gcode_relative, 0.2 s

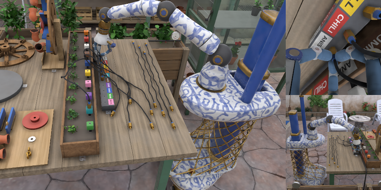R 610 -344 51, 15 -1 -99, 98 11 14, 8, tips 0 -11 131, 10 7 129, -11 6 132. Base. Camera 702 931 805, -22 -74 -63, -97 22 9

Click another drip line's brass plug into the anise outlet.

G91 G1 X-4.9 Y-3.4 Z0.8 A0.0 B0.0 C0.0 S19.2
